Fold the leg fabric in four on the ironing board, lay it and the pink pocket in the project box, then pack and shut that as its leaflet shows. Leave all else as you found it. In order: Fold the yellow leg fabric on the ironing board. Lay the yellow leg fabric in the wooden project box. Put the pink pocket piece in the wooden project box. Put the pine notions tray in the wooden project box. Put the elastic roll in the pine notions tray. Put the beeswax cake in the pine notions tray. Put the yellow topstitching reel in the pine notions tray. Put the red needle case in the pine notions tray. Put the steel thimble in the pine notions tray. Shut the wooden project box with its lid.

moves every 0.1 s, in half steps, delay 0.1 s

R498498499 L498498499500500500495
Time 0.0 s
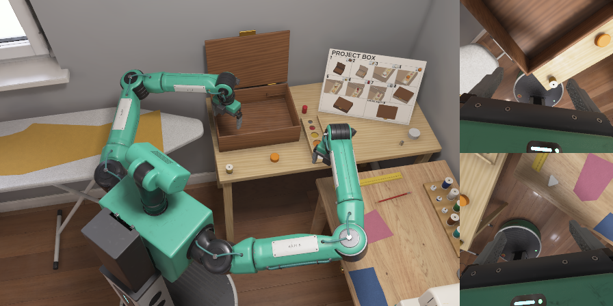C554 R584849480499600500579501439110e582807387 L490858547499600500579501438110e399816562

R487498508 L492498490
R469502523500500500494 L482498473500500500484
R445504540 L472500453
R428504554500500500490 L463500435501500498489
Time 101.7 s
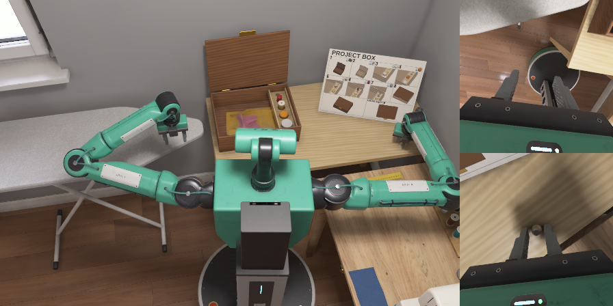C554 R684902550509597523593500464015e683835445 L440845512500600500599500515060e362819471

hold
R498500499500500500494
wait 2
R500476497
R496452499
R480430508500498500500
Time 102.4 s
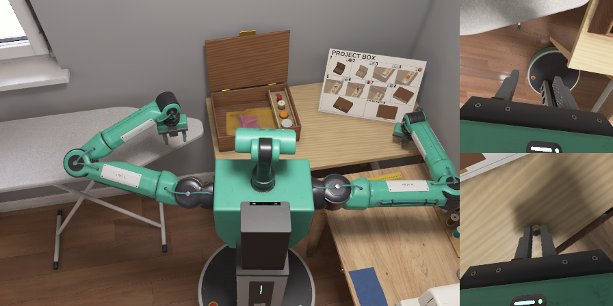C554 R684899550509597523593500464015e683835444 L440845512500600500599500515060e362819471

R459424517500496500500
R433432529500492500500
R415446538500490500500
R402460541500490500500
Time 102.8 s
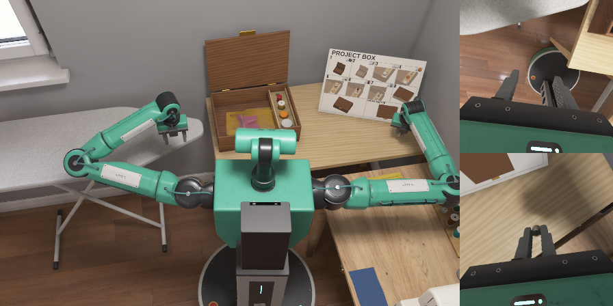C554 R674885554508597523595500467015e683833451 L440845512500600500599500515060e362819471

R400468542500490500500
R400472542500488500500
R400476542500488500500e485472573
R398478543502488501500e483468573
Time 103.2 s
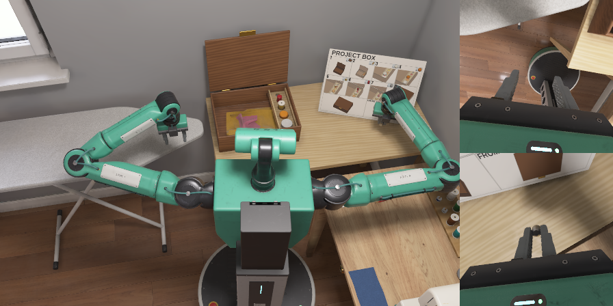C554 R653879563507597523597499475015e681828465 L440845512500600500599500515060e362819471

R398476543502490501500
R397478542500490500500
R398480543500488500500
R398480543502488501500
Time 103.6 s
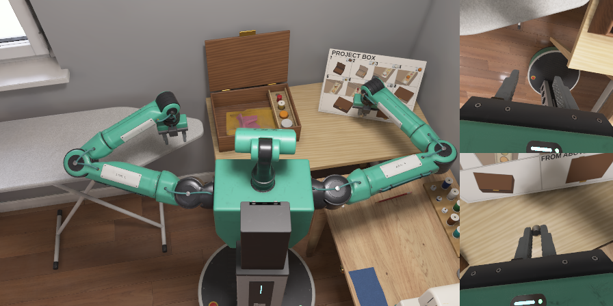C554 R632875573505597524598499483015e676823482 L440845512500600500599500515060e362819471

R398482543502488501500
R397480542500488500500e454474583
R398480543500488500500e447470582
R398480543502490501500e442472579
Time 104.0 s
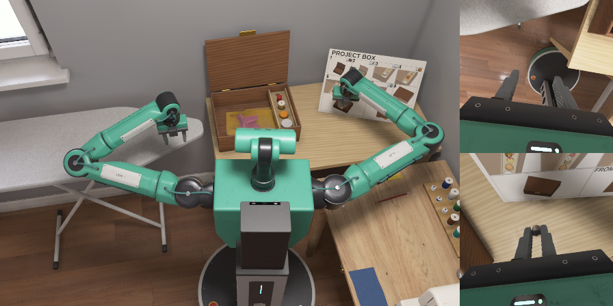C554 R611871582503597524600499491015e666817499 L440845512500600500599500515060e362818471

R400482542502490501500
R400480542500488500500
R400482542500488500500
R398484543502488501500
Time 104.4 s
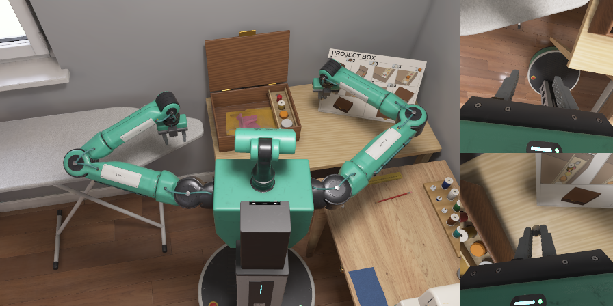C554 R590867592501597524600499499015e653813514 L440845512500600500599500515060e362819471

R398486543502488501500
R398488543500488500500e417486562
R398490543500490500500
R398496543502490501500
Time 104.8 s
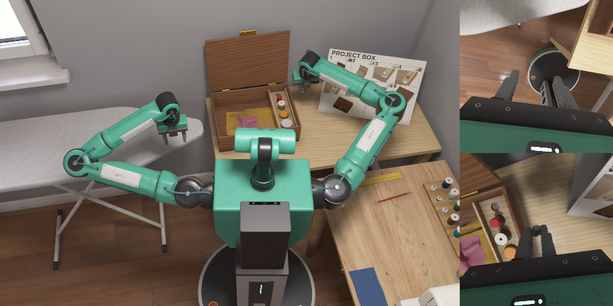C554 R568865602499597523600500508015e636811528 L440845512500600500599500515060e362819471

R402510541502490501500
R421534535503490500500
R444558527503492500500
R475560514502496501500
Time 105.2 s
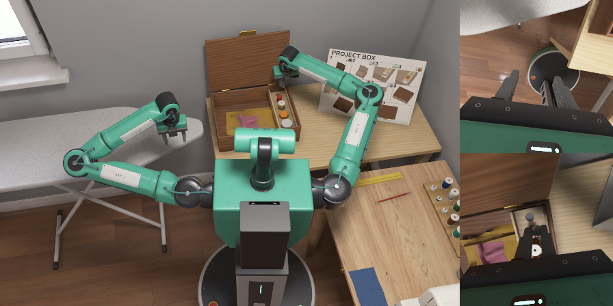C554 R550870610497597524599499514015e621815536 L439845512500600500599500515060e362819471

R494548505
R503524500
hold
hold
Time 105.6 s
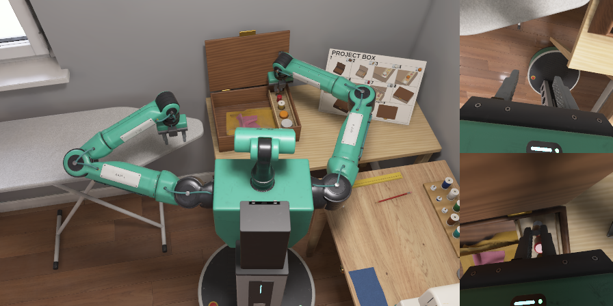C554 R547878612496597524599500515015e620818537 L440845512500600500599500515060e362819471

hold
hold
R504498498
R507498497
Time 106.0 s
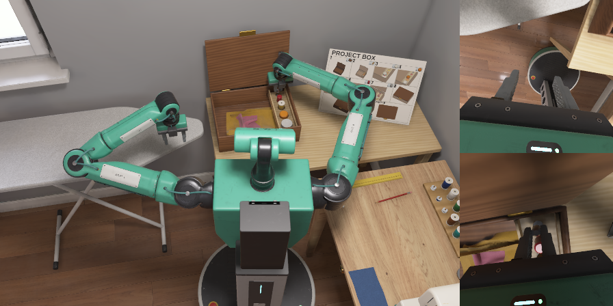C554 R547878612496597524599500515015e620818537 L440845512500600500599500515060e362819471

hold
hold
hold
R500514500
R500528500
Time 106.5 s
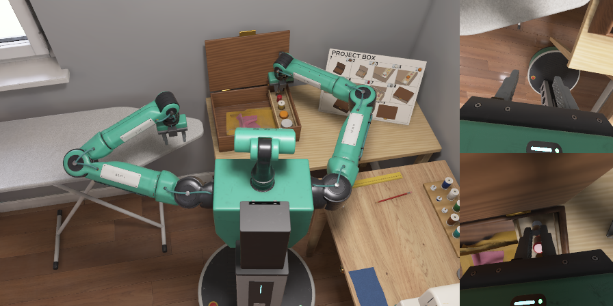C554 R548878612496597524599500515015e620819537 L440845512500600500599500515060e362819471

R501532498
R501526498
R501520498
R502514497500500500510
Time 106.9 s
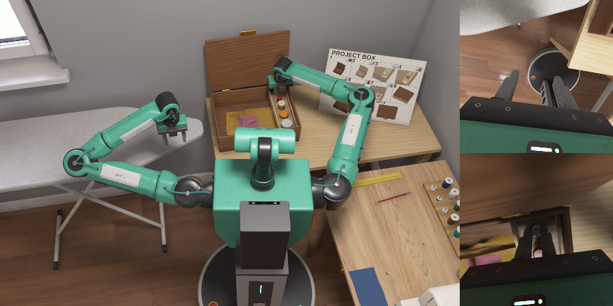C554 R548885612497597524599500515015e620822538 L440845512500600500599500515060e362819471

R502508497
R501504498
hold
hold
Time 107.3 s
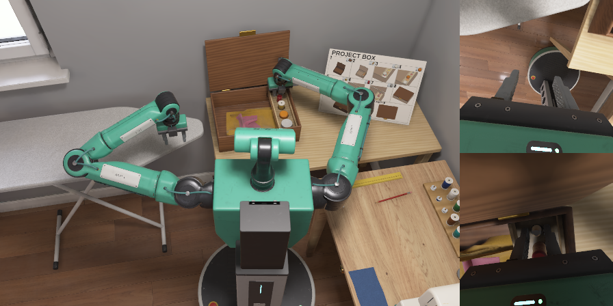C554 R548887612497597524599500515025e620822538 L440845512500600500599500515060e362819471

hold
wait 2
R502476494
R501454491e501472496
R501432491
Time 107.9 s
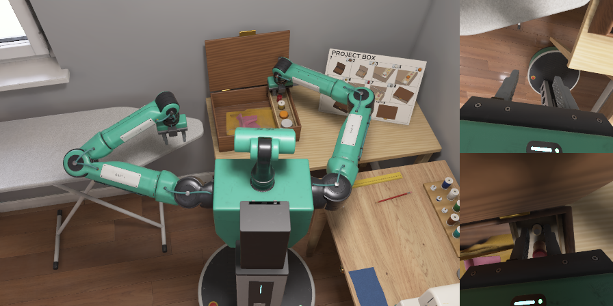C554 R548882611497597524599500515025e620820538 L440845513500600500599500515060e362819471

R496420492503500500500
R485408497506500502500
R472402502509500501500
R464398506510500502500
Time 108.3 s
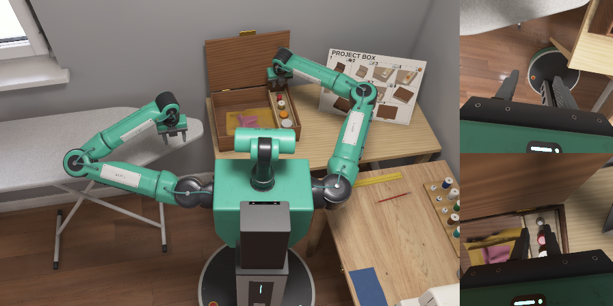C554 R545865611496596528599500515025e619811536 L440845512500600500599500515060e362819471

R458398507513500502518
R457398509515500503500
R457400509515500503527
R456400511513500502500
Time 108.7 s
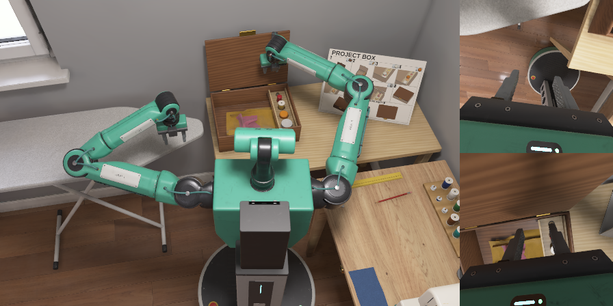C554 R535844613494593537599500515060e612802536 L440845512500600500599500515060e362819471

R456400511513500502517
R456400511515500503500e450454494
R456398511515500503517
R456398511515500503500
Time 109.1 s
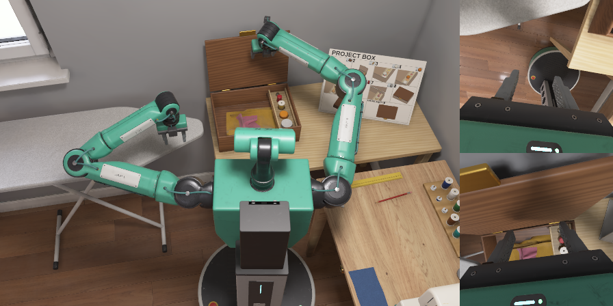C554 R526823616493589545599500515094e602792535 L440845512500600500599500515060e362819471

R456402511515500503503
R458408514515500503500
R460414518513500502500
R468432517510500502500
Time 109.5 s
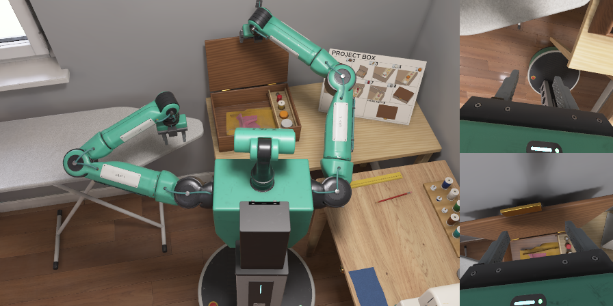C554 R516804619492584554599500515097e590785533 L440845512500600500599500515060e362819471

R479456512507500500500
R493478507504500501500
hold
hold
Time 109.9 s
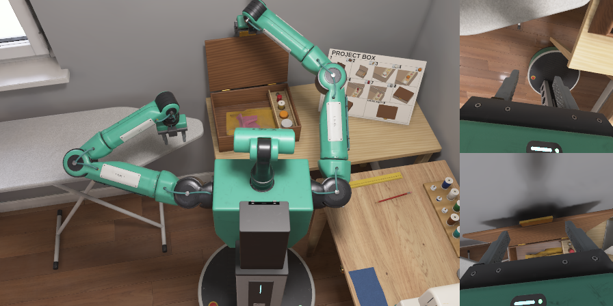C554 R513798622491582556599500515097e585783532 L440845512500600500599500515060e362819471

R502498497
hold
hold
hold
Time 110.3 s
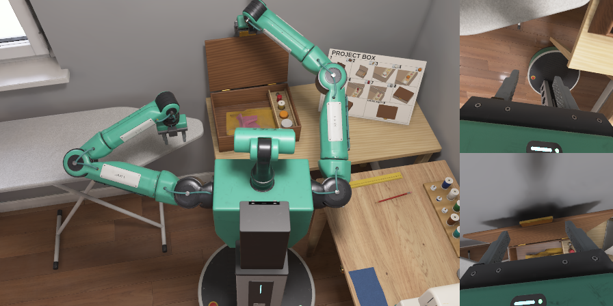C554 R513798622491582556599500515097e585783532 L440845512500600500599500515060e362819471

R502498497
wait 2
R498512506
R497526515502502501500
R497534522
R498534523
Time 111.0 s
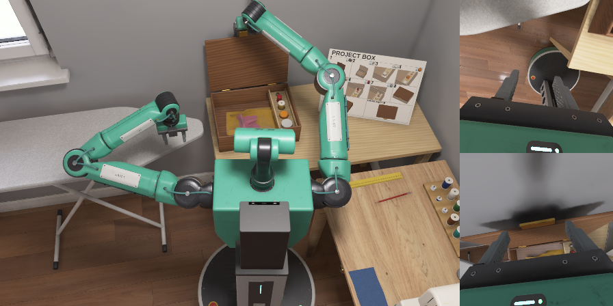C554 R512803625491582557599500515097e583786534 L440845512500600500599500515060e362819471

R499530519
R500522514501500498466
R501512506
R502504501
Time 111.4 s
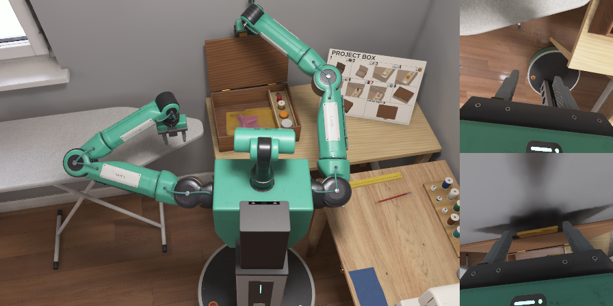C554 R512808628492582557599499514069e582788535 L440845512500600500599500515060e362819471

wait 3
R501500498499498502490
hold
hold
R504498473502498501500
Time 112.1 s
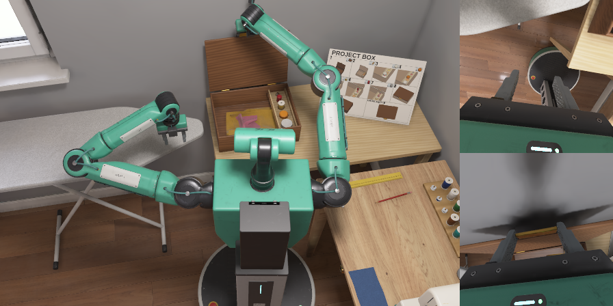C554 R512808628492582557599500514069e581789535 L440845512500600500599500515060e362819471

R508496450503498502500
R512498420503498502500
R515502405502496501500
R515508398502498501500
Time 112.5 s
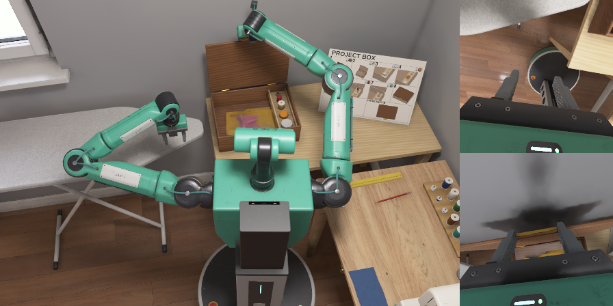C554 R514807615490579560599500515070e595785532 L440845512500600500599500515060e362819471

R515514398502498501500e565482477
R514522400503500500500e561484477
R516530401503500500500e554488479
R515536403502500501500
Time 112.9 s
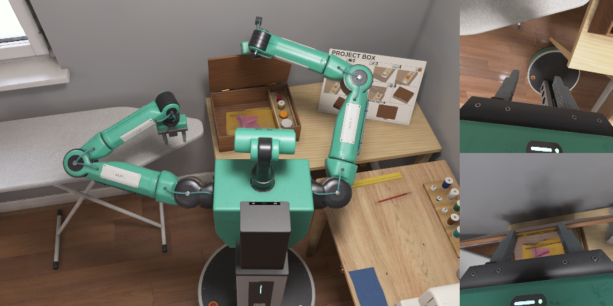C554 R517810595490577563599501515070e609781527 L440845512500600500599500515060e362819471

R514542407502500501500
R514550410503500500500
R512556413503500500500
R512562418503500500500
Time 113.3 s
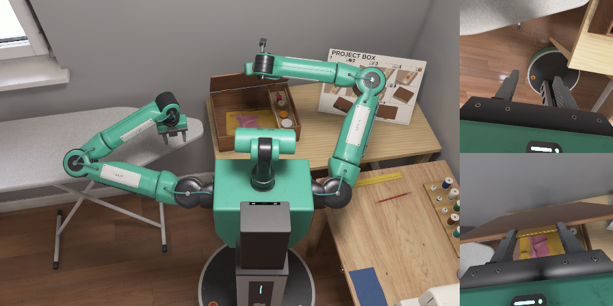C554 R520820576489575566599501515070e617781524 L440845512500600500599500515060e362819471

R511566422503500500500
R509572428503500500500e513508499
R508578433504500501500e505510503
R507582439504500501500
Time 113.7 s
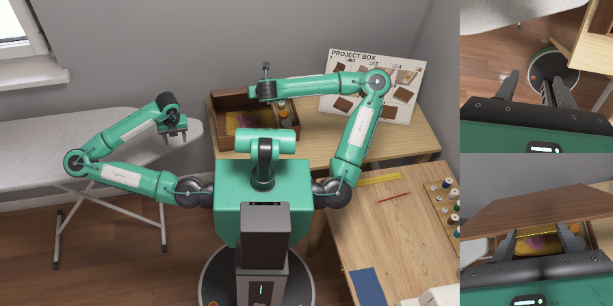C554 R522834561489572568599500515070e620782523 L440845512500600500599500515060e362819471

R508584444504500501500
R506588450504500501500
R506592457504500501500
R505594465504500501500
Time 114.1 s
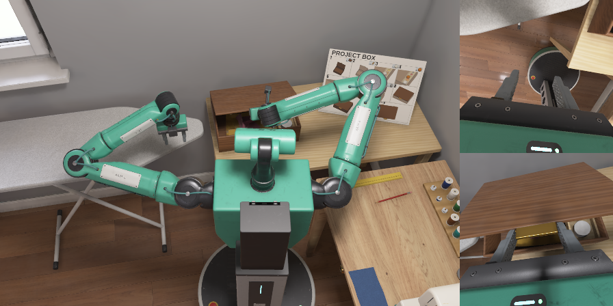C554 R524852551489570571599500516070e618788528 L440845512500600500599500515060e362819471

R504590471503500502500
R502576480502500501500
R503558485502500501500e478532521
R502540490e485522514
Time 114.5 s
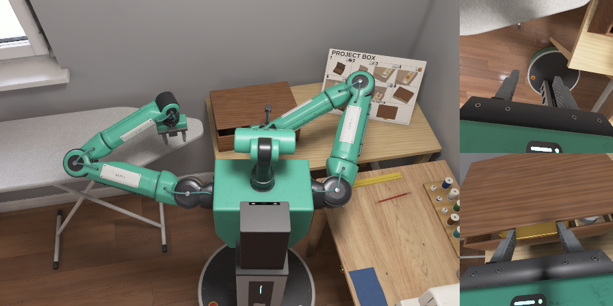C554 R524868547489568573599500515070e612796534 L440845513500600500599500515060e362819471

R503530492
R502524494500500500500
R502520494
R501514496
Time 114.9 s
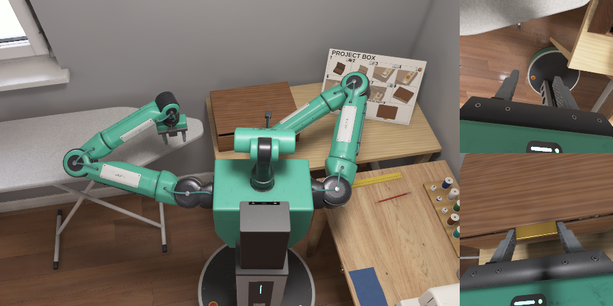C554 R524874546488567574599500515070e610800536 L440845512500600500599500515060e362819471

R502508497
R502506497
R502506497
R502506497500500500500
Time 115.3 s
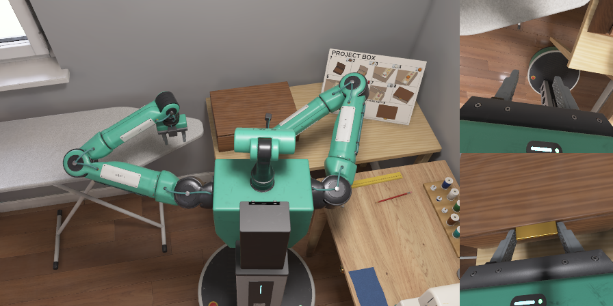C554 R524876546488567574599500515070e609801537 L440845512500600500599500515060e362819471

R502506497
R502508497
R502508497500500500525
hold
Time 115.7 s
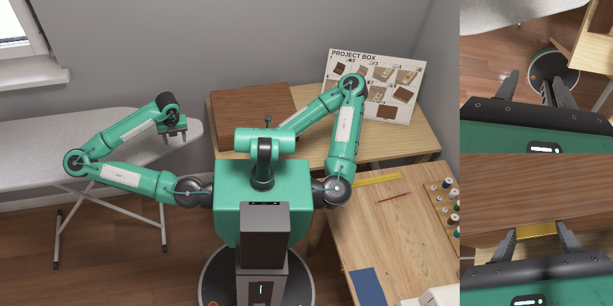C554 R524878546488566574599500515082e609803538 L440845512500600500599500515060e362819471

R501502498
R501500498
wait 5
R503498500
hold
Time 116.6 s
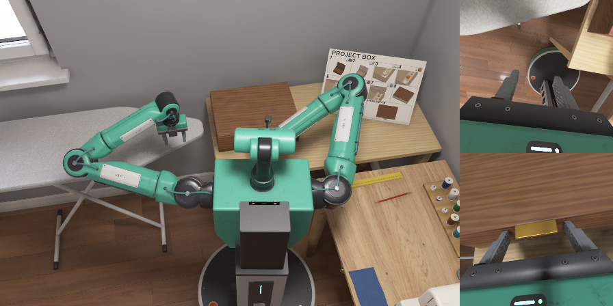C554 R524879546488566574599500515095e609803538 L440845512500600500599500515060e362819471

hold
hold
R504486483
R506470470499500502500
R506454463496500499500
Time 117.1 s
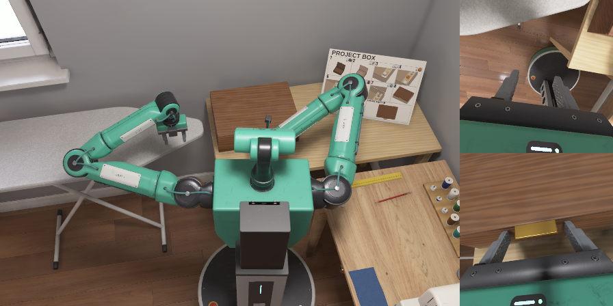C554 R525877544488566574599500515095e609801537 L440845513500600500599500515060e362819471

R507444466490500498500
R506426475481500496500
R505412479471500496500
R505408482468500497500
